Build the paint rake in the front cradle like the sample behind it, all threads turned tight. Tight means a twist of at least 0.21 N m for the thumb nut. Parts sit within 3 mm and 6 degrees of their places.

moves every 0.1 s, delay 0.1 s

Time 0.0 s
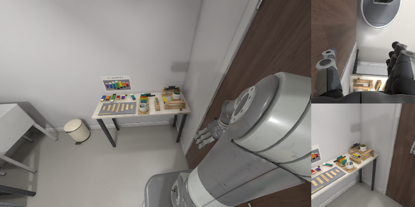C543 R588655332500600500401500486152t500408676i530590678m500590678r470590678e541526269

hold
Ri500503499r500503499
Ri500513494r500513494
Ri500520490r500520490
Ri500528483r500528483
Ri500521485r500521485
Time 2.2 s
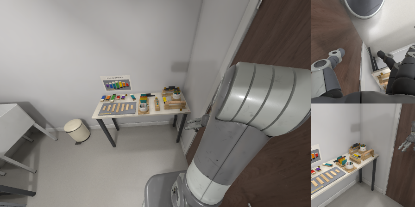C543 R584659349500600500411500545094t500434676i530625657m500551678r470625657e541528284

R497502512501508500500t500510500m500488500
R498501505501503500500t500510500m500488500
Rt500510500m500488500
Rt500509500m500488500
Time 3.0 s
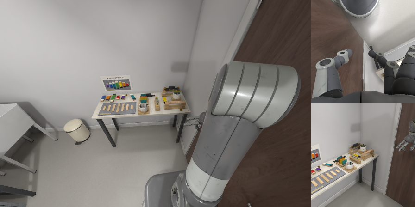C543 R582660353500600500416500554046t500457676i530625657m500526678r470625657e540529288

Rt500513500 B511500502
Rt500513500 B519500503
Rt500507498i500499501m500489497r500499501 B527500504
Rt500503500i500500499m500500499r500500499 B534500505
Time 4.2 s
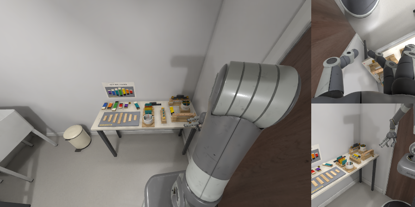C543 R582660353500600500416500554026t500474676i530618663m500523678r470618663e541529284

Ri500503497r500503497 B569501510
Ri500504497r500504497 B569501509
B568501510
B566501509
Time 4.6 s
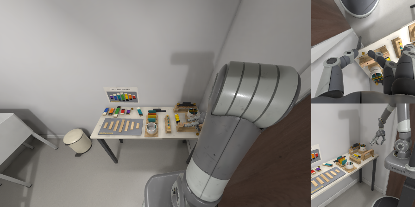C543 R582660353500600500416500554026t500474676i530617663m500523678r470617663e541529284

Ri500505496r500505496 B564501509
Ri500505496r500505496 B560500508
B555500507
B550500508
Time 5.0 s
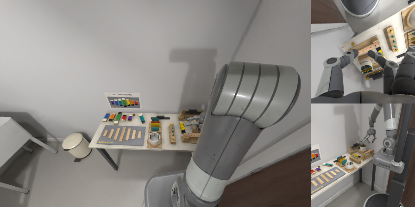C543 R583660353500600500416500554026t500474676i530623658m500523678r470623658e541529285

Ri500502498r500502498 B545500508
B538500507
B531500506
Ri500503497r500503497 B524500504
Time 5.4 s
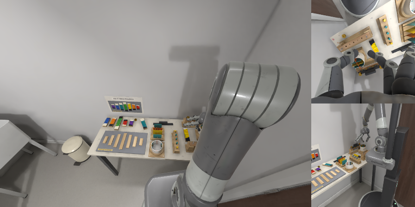C543 R582660353500600500416500554026t500474676i530623659m500523678r470623659e540529288

B516500502
B508500501
hold
hold
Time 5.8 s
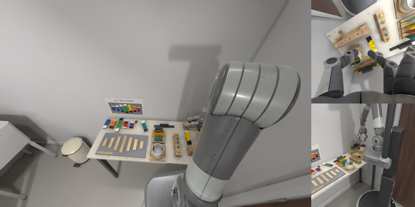C543 R582660353500600500416500554026t500474676i530623659m500523678r470623659e540529288

hold
hold
R493506498
R485512495500501500500
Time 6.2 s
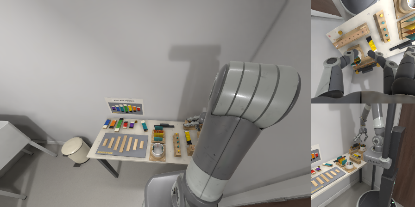C543 R581661353500600500416500554026t500474676i530622659m500523678r470622659e540529288

R475520492500502500500
R467526490500502500500
R463530488500502500500
R460532488500503500500
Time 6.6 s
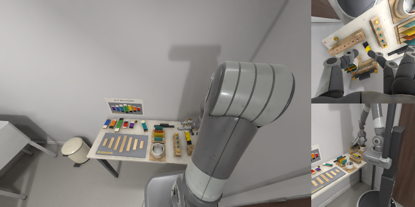C543 R570670349500600500418500557026t500474676i530622659m500523678r470622659e539529288

R460533488500504500500
R462534488500503500500
R466535489501503501500
R472535491501502501500
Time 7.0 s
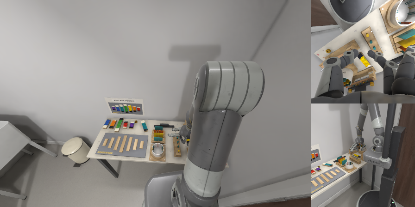C543 R553685344501600499421501561026t500474676i530622659m500523678r470622659e534531295

R483529494500501500500
R492521498
R498510499
R500502499
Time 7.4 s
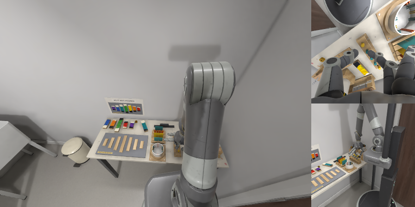C543 R546697341501600499422501562026t500474676i530622659m500523678r470622659e532536306

hold
R500500500
R500501501
R500506500
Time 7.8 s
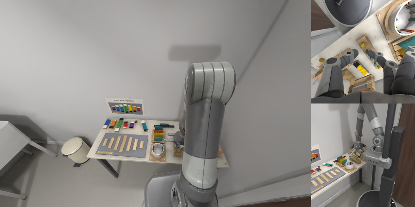C543 R546697341501600500422501562026t500474676i530622659m500523678r470622659e532536307

R500513500
R501520500
R501524500500500501500
R500521500
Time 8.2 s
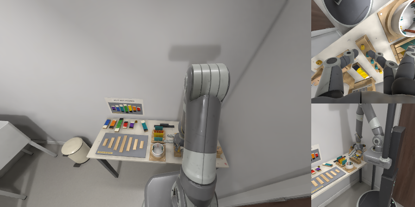C543 R546704341500600499422501562026t500474676i530622659m500523678r470622659e534539313

R500516500
R500512500501500500500
R500510500
hold
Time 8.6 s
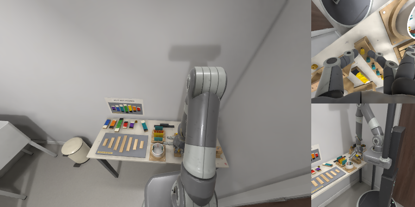C543 R546711341500600500422500562026t500474676i530622659m500523678r470622659e539545321

R500501500
hold
hold
Rt500504500i500502498m500495500r500502498
Rt500510500
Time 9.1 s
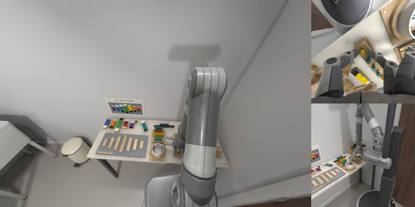C543 R546712341500600500422500562026t500474676i530622659m500523678r470622659e540546322

Rt500505500m500495500
Rt500505500m500495500
Rt500504500m500495500
Rt500502499m500497499
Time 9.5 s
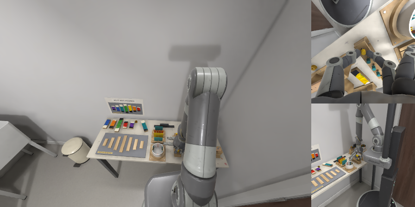C543 R546712341500600500422500562013t500481676i530621660m500517678r470621660e540546322

Rt500505498i500501499m500493497r500501499
Rt500507498i500496504m500490496r500496504
R500499500i500492506r500492506
R500493500t500506498i500491507r500491507
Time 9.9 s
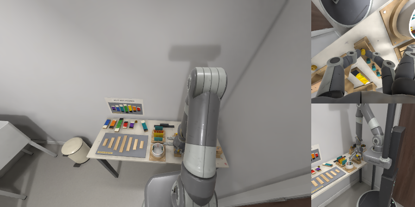C543 R546712341500600500422500562009t500483675i530620661m500515678r470620661e540546322

R500485500t500507497i500492506m500490496r500492506
R500476500i500492505r500492505
R500469500i500496503m500489496r500496503e481480469
R500463500i500497502r500497502
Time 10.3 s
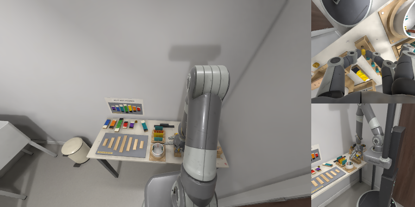C543 R546705341500600500422500562008t500484675i530609669m500515678r470609669e537541316

R499461500i500496502r500496502
R500468500i500499500r500499500
R501478500i500499501r500499501
R501489501i500496502r500496502
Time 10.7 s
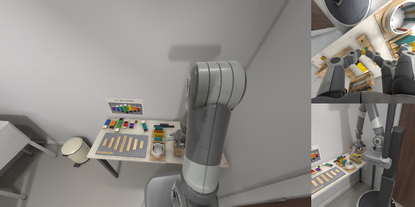C543 R546688342499600501422499562008t500484675i530605672m500515678r470605672e532532296

Ri500496502r500496502
Ri500502499r500502499
hold
R501499500
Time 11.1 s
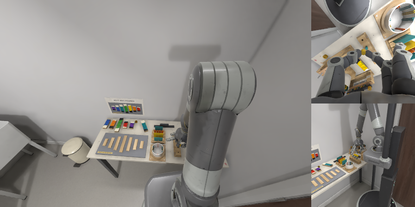C543 R546687341500600500422500562008t500484675i530599676m500515678r470599676e531531295

R505493500
R511486501
R527485502
R543489503500499500500
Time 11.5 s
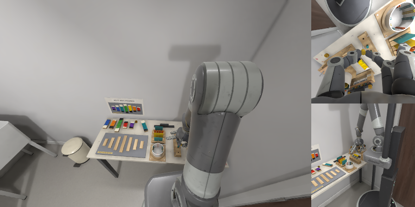C543 R549684342500600500422500562008t500484675i530606672m500515678r470606672e533530292

R552494504500498500500
R554498503499498500500
R554499503499498499500
R555500504500498499500
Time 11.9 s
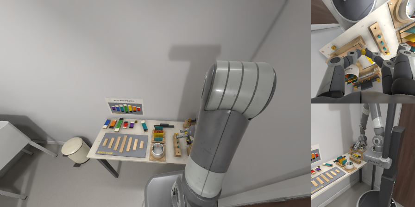C543 R570680343499600500420499561008t500484675i530606672m500515678r470606672e539531295

R556501503
R555502503500498499500
R552506503e521514522
R545511503500499499500
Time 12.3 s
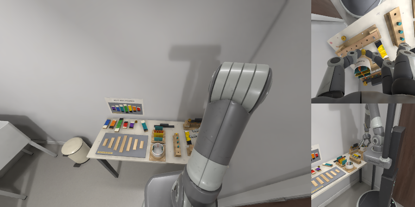C543 R598681345499600500418500558008t500484675i530606672m500515678r470606672e551537306

R529516502
R514517501
R504510500
R500503500
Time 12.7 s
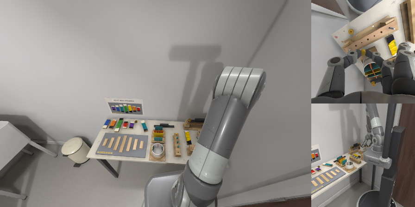C543 R609688346500600499418500557008t500484675i530606672m500515678r470606672e557542312

hold
hold
R499505499
R499510499
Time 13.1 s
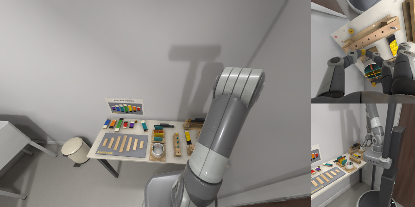C543 R609688346500600500418500557008t500484675i530606672m500515678r470606672e557542312

R499512499
R500511500
R500507500
hold
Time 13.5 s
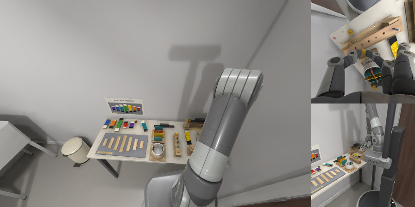C543 R609693346500600500418500557008t500484675i530606672m500515678r470606672e559544314

hold
hold
R500505499
R501512498
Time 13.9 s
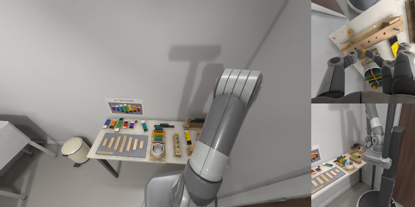C543 R609694346500600500418500557008t500484675i530606672m500515678r470606672e560545315

R501517498
R501519497
R501517497
R501512498
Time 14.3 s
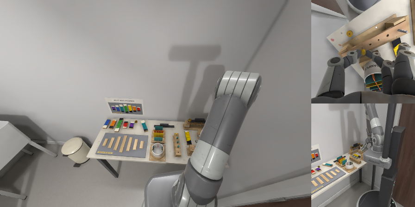C543 R609700345500600499418500557008t500484675i530606672m500515678r470606672e563548318

R501505499
hold
hold
Rt500503499i500501499m500494498r500501499
